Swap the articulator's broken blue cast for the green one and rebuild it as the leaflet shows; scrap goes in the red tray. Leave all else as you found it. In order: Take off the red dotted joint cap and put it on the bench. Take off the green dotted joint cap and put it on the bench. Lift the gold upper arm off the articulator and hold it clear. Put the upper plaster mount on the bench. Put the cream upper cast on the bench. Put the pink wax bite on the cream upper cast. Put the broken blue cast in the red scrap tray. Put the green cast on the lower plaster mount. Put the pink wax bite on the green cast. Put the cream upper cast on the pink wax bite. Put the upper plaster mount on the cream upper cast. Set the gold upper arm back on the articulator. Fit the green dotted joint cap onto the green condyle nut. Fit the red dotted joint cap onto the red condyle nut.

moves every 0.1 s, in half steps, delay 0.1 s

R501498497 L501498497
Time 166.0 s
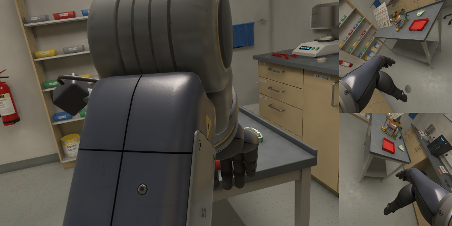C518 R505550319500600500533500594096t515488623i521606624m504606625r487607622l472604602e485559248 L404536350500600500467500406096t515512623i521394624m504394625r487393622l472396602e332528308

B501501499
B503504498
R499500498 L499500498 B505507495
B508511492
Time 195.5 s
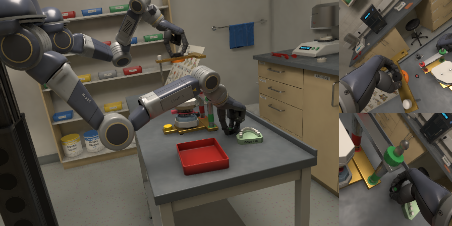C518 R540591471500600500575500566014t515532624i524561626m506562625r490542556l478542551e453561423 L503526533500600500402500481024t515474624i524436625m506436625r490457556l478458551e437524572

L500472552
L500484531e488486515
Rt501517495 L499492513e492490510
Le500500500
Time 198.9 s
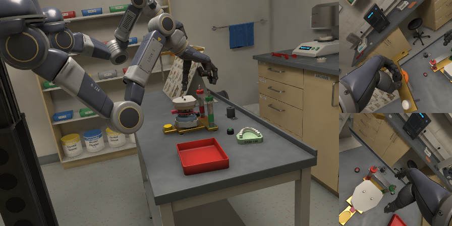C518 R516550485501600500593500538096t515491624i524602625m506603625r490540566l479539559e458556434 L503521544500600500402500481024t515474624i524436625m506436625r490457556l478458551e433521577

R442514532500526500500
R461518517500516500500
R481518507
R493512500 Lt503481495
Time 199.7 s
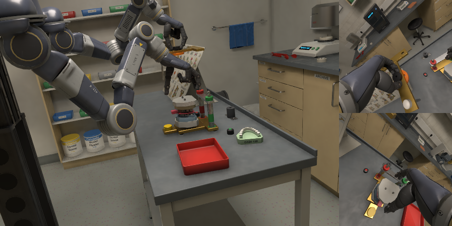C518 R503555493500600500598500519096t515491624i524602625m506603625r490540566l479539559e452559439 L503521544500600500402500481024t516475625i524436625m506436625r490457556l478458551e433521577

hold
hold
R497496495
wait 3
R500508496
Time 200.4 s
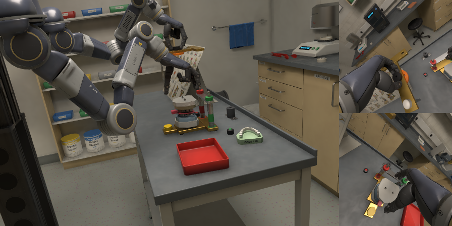C518 R502554493500600500598500519096t515491624i524602625m506603625r490540566l479539559e452559439 L503521544500600500402500481024t516475625i524436625m506436625r490457556l478458551e433521577

R500520496500498500500
R500534496
R500542496
R500536496
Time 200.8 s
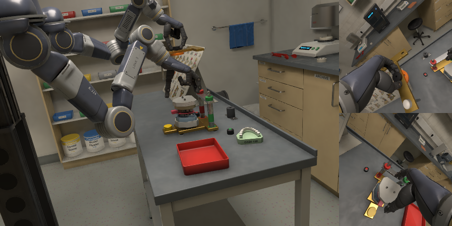C518 R503559492500600500598500520096t515491624i524602625m506603625r490540566l479539559e449561437 L503521544500600500402500481024t516475625i524436625m506436625r490457556l478458551e433521577

R498522497
R498510497
hold
hold
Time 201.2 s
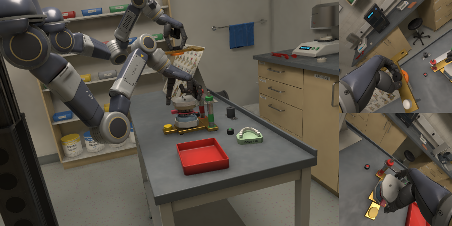C518 R503564492500600500598500520096t515491624i524602625m506603625r490540566l479539559e446563434 L503521544500600500402500481024t516475625i524436625m506436625r490457556l478458551e433521577

hold
Rt500506500i500494500m500495500
Lt501481495
Rt500506500m500495500
Rt500505500i500495500m500495500
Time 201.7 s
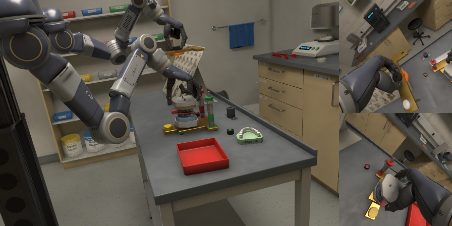C518 R503564492500600500598500520085t515497624i524596625m506598625r490540566l479539559e446563434 L503521544500600500402500481024t515475625i524436625m506436625r490457556l478458551e433521577

Rt500506500i500495500m500495500
Rt500506500i500495500m500495500
Rt500501500i500501500m500495500
Rt500508501i500496501m500497500r500500499
Rt500516501i499492501m500494500r500500497l500500498
Rt500523500i499489500m500491499l501500497
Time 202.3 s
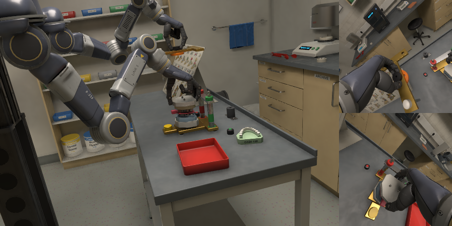C518 R503564492500600500598500520079t515500624i524594625m506593625r490540566l479539559e446563434 L503521544500600500402500481024t515475625i524436625m506436625r490457556l478458551e433521577

R497494499r500500497
R497484499t501521500i499489501r500500497l501501498
R497472502m500491500r500500497l500500498
R491462508r500500497l500500498e527480516
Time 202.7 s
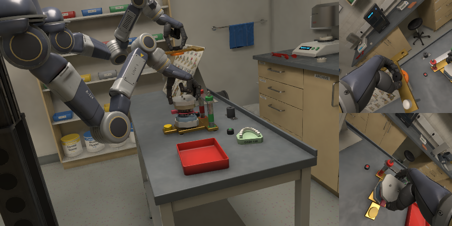C518 R503563492500600500598500520076t515502624i524593625m506593625r490540562l479540556e447562435 L503521544500600500402500481024t515475625i524436625m506436625r490457556l478458551e433521577

R476460529
R460462556r500501497l500501498
R448486575
R445520578
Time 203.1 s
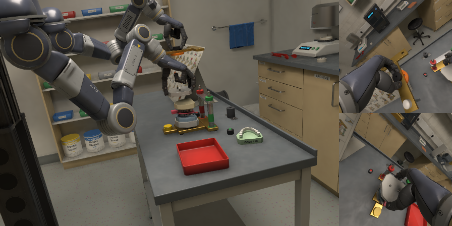C518 R498555499500600500598500520076t515502624i523593626m506593625r490540559l479540554e452558441 L503521544500600500402500481024t515475625i524436625m506436625r490457556l478458551e433521577

R454552565r500501498l500501498
R467580545
R478596526
R487602513r499502499
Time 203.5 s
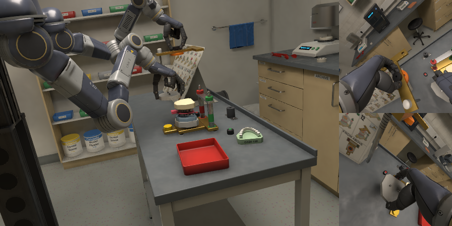C518 R489566514500600500598500520076t515502624i523593626m506593625r490542556l478541551e447559446 L503521544500600500402500481024t515475625i524436625m506436625r490457556l478458551e433521577

R493592507
R495574503
R497550499
R498530497
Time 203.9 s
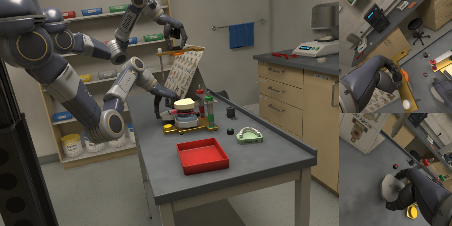C518 R487586517500600500598500520076t515502624i523593626m506593625r490543556l478542551e440564441 L503521544500600500402500481024t515475625i524436625m506436625r490457556l478458551e433521577

R500514496
hold
Lt500481495
hold
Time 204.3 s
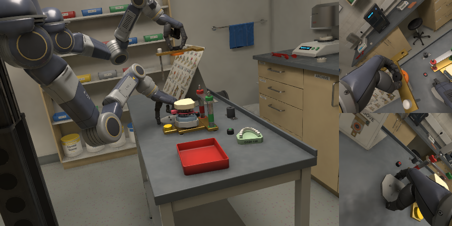C518 R487591517500600500598500520076t515502624i523593626m506593625r490543556l478542551e439565440 L503521544500600500402500481024t515475625i524436625m506436625r490457556l478458551e433521577

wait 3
Rt501512501i500493501m500494500
Rt500502500i500499500m500499500
R498496497t500499500i500501500m500501500
R498494497t500498500i500503500m500503500
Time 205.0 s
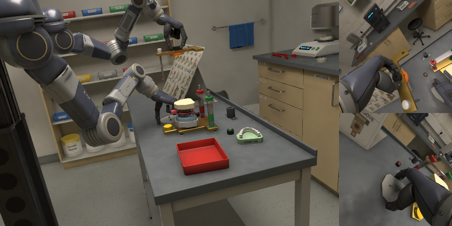C518 R487591517500600500598500520078t515500624i524594626m506594625r490543556l478542551e439565440 L503521544500600500402500481024t514474624i524436625m506436625r490457556l478458551e433521577

R499486498t500497500i500504500m500504500
R499474498t500494500i500506500m500506500r500499501l500499501
R498456497i500504500r500499502
R500440493r500498506l501498505
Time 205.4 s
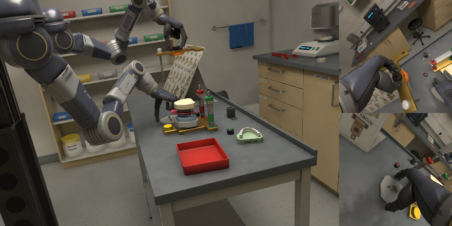C518 R487587517500600500598500520090t515495624i524600626m506599625r490543556l478541551e440565440 L503521544500600500402500481024t514474624i524436625m506436625r490457556l478458551e433521577

R506424484r500499504l501499504
R514414474r500497504l501498504
R522416460r500499505l500500504
R529426449e534480497
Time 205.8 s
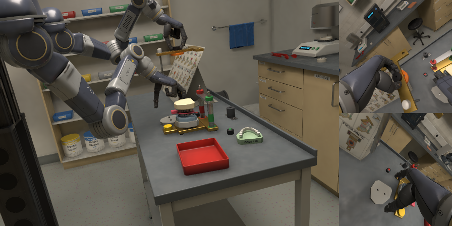C518 R490570513500600500598500520092t515493624i524601626m506601625r490540562l479539556e444561443 L503521544500600500402500481024t514474624i524436625m506436625r490457556l478458551e433521577

R537438439r500501503l501500502 Lt502481495
R540448432l501500501
R538466433
R535480443500502500500
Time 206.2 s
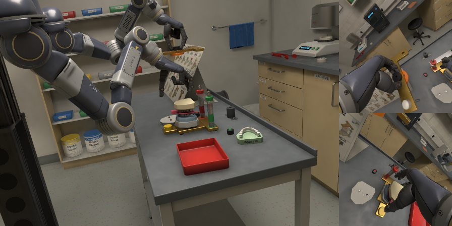C518 R498557500500600500598500520092t515493624i524601626m506601625r490540566l479539559e450559441 L503521544500600500402500481024t515474624i524436625m506436625r490457556l478458551e433521577

R520496461
R509508480
R502508492
hold
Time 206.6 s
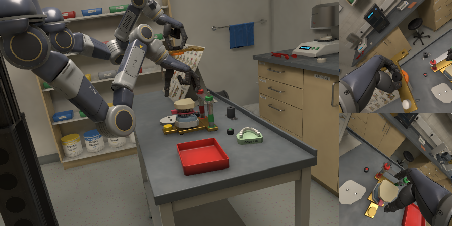C518 R502557493500600500598500519092t515493624i524601626m506601625r490540566l479539559e451559437 L503521544500600500402500481024t515475624i524436625m506436625r490457556l478458551e433521577

R499500498
hold
R498500497
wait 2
R499508498t500503500i500497500m500497500
R499518498t500506501i500498500m500498500
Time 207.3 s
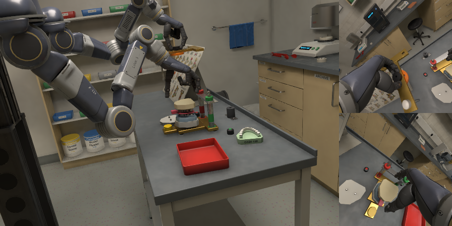C518 R502557493500600500598500519092t515493624i524601626m506601625r490540566l479539559e451560437 L503521544500600500402500481024t515475624i524436625m506436625r490457556l478458551e433521577

R499532498500502500500t500502500i500498500m500497500
R499540498t500506501i500498500m500497500
R498534497t500514501i500494501m500493500r500500497l500500498
R498524497t500499500i500500499m500501500r500500501l500500501
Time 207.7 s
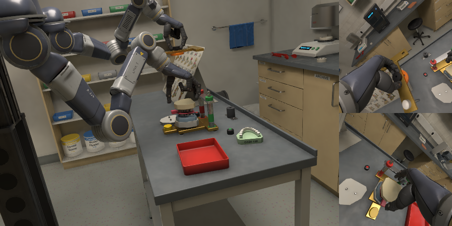C518 R503564493500600500598500518084t515498625i524597626m506597625r490540566l479539559e447562435 L503521544500600500402500481024t515475624i524436625m506436625r490457556l478458551e433521577

Rt500494499i500502499m500502500r500500501l500500501
R499502498
Ri500501500
hold
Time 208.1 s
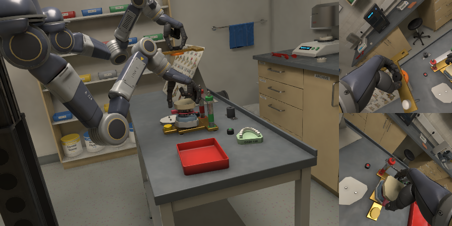C518 R503567493500600500598500518084t515497625i524597625m506597625r490540566l479539560e446563434 L503521544500600500402500481024t515475624i524436625m506436625r490457556l478458551e433521577

Rt500504500i500494500m500496500 Lt503481495
Rm500495500
Rt500504500i500495500m500495500
Rt500504500i500494500m500495500
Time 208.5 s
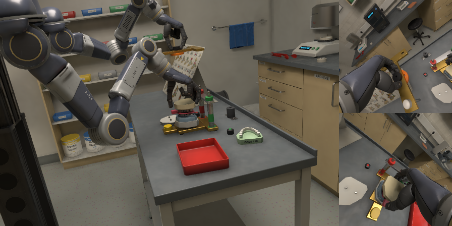C518 R503567493500600500598500518077t515500625i524592625m506593625r490540566l479539560e446563434 L503521544500600500402500481024t516475625i524436625m506436625r490457556l478458551e433521577

Rt500504500i500494500m500495500
Rt500504500i500494500m500495500
Rt500499500i500499500m500495500
Rt500501500i500498500m500499500
Rt500510500i500495500m500497499r500500499l500500499
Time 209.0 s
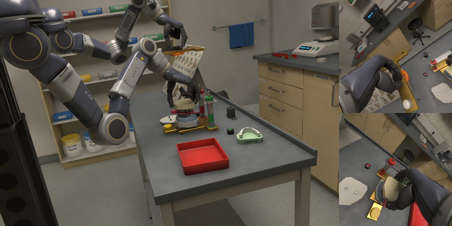C518 R503567493500600500598500518070t515502624i524587625m506587626r490540566l479539560e446563434 L503521544500600500402500481024t516475625i524436625m506436625r490457556l478458551e433521577

Rt501520500i499491500m500494499r500500497l501500497
R498496497t501524499i499488500m500490499
R498488497r500500497l501501497
R496478493t501523498i499487499m500488498r500500497l501500497
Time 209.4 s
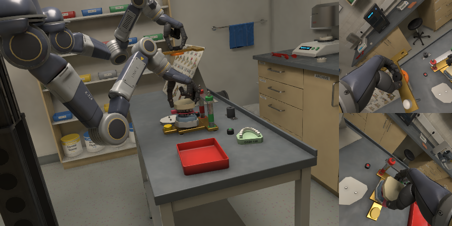C518 R503567493500600500598500518066t515505625i524586625m506587625r490540563l479539557e446563434 L503521544500600500402500481024t516475625i524436625m506436625r490457556l478458551e433521577

R482472478l500500498
R464472459r500500497l500500498
R445486435
R434502421500498500500m499490499r500501497l500501498
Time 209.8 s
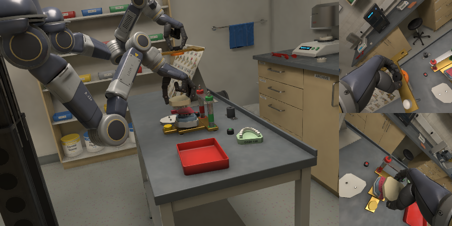C518 R498562487500600500598500518066t515505624i524585625m507586625r490540560l479540554e445564433 L503521544500600500402500481024t516475625i524436625m506436625r490457556l478458551e433521577

R431520418
R435540423
R447566439498498501500t502523499r500501498l500501498
R462582455 Lt501481495
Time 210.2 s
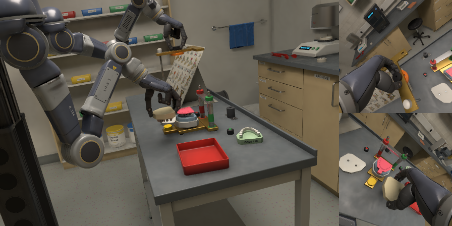C518 R483568470500600501598500519066t514505624i524586625m506586625r490541558l479541553e428572422 L503521544500600500402500481024t516475625i524436625m506436625r490457556l478458551e433521577

R477578475
R490564488r499501499
R497544495
R499524498
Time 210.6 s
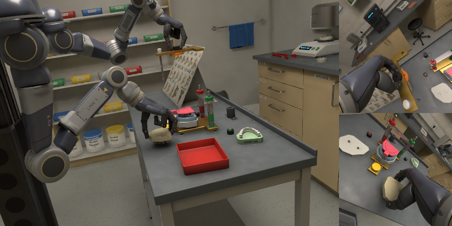C518 R479585465499600500598501520066t515505625i524585625m506586625r490542556l478541551e407573413 L503521544500600500402500481024t515475625i524436625m506436625r490457556l478458551e433521577

R497508499
hold
hold
hold
hold
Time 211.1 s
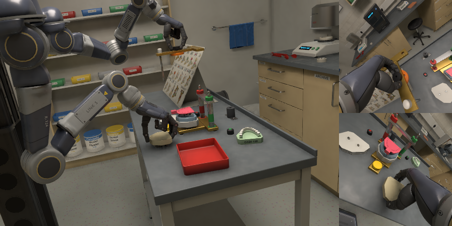C518 R479586465500600500598500520066t515505625i524585625m506586625r490542556l478541551e404573412 L503521544500600500402500481024t515475625i524436625m506436625r490457556l478458551e433521577

R499500498
R500500500
hold
R497500499
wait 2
Rt501512500i500494500m500495499
Rt500501500i500500501m500499500
R499498498t500499500i500502500m500502500
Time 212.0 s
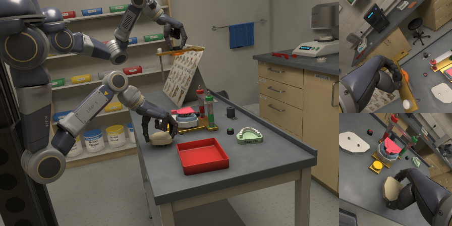C518 R479586466500600500598500520068t515504624i524586625m506587625r490542556l478541551e404573412 L503521544500600500402500481024t515475625i524436625m506436625r490457556l478458551e433521577

R499496498t500498500i500503500m500503500
R499486498t500497500i500504499m500504500
R500472500t500492500i500509500m500508500r500499502l500499501
R504452507t500490500i500513500m500512500r500498506l501497503
R513436518t500494500i500509500r500500505l501498505
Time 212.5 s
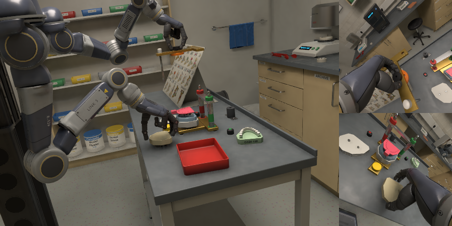C518 R479583466500600500598500520078t515499625i524592625m506592625r490542556l478541551e407573413 L503521544500600500402500481024t515475625i524436625m506436625r490457556l478458551e433521577

R529436538i500504500r500500503
R545444559r500500502l500500502 Lt500481495
R554450570r500500502l500501503
R555456572r500500502l500500504
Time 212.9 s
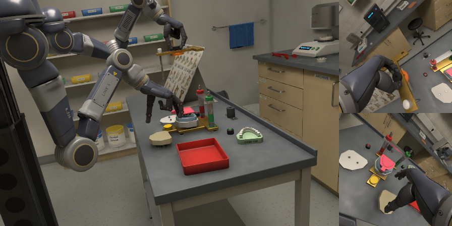C518 R486570474500600500598500520094t515493624i524601625m506601625r490541562l479539556e428572422 L503521544500600500402500481024t515475625i524436625m506436625r490457556l478458551e433521577

R550466568502502499500r500500502l500500503
R544474558r500500502
R528490537
R513506518l501500500
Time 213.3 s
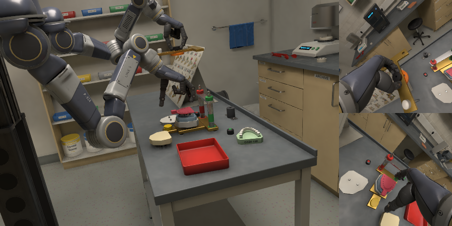C518 R498563489499600500598501519093t515493624i524601625m506601625r490541564l478539559e445564433 L503521544500600500402500481024t514474624i524436625m506436625r490457556l478458551e433521577

R505508504r500499501
R500504500
hold
hold
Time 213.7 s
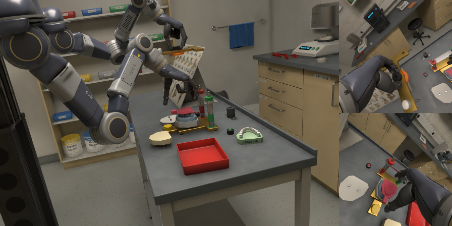C518 R500564492500600500598500519093t515493624i524601625m506601625r490540566l479539559e446563434 L503521544500600500402500481024t514474624i524436625m506436625r490457556l478458551e433521577

hold
R499508498
R501518497
R500532496
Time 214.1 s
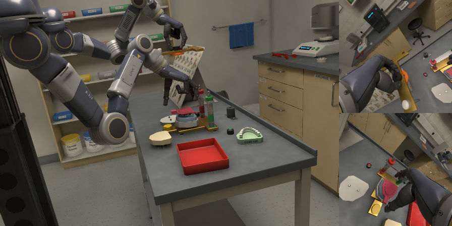C518 R500565493500600500598500519093t515493624i524601625m506601625r490540566l479539559e446563434 L503521544500600500402500481024t514474624i524436625m506436625r490457556l478458551e433521577

R498540497499498498500
R498534497
R498520497502500499500
R499510498 Lt502481495
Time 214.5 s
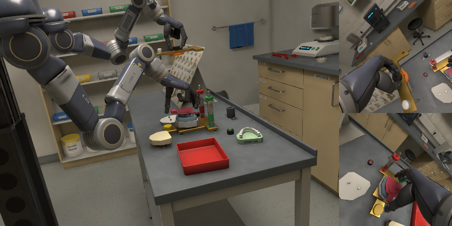C518 R500573492500600499598500520093t515493624i524601625m506601625r490540566l479539559e442566431 L503521544500600500402500481024t514474624i524436625m506436625r490457556l478458551e433521577

hold
hold
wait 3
R498496497
hold
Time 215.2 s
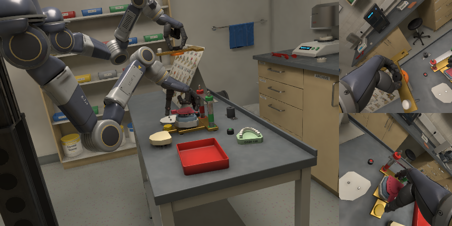C518 R500574492500600500598500520093t515493624i524601625m506601625r490540566l479539559e441567431 L503521544500600500402500481024t515475625i524436625m506436625r490457556l478458551e433521577

hold
hold
Rt500504500i500495500m500495500
hold
Rt500504500i500496500m500495500
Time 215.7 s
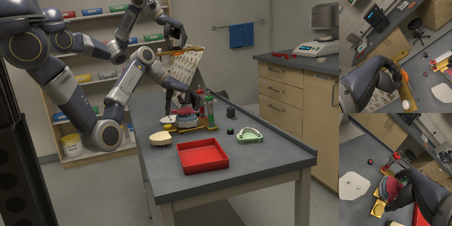C518 R500574492500600500598500520088t515495625i524598626m506599625r490540566l479539559e441566431 L503521544500600500402500481024t515475625i524436625m506436625r490457556l478458551e433521577

Rt500503500i500496500m500495500
Rt500504500i500495500m500495500
Rm500495500
Rt500501500i500496500m500495500
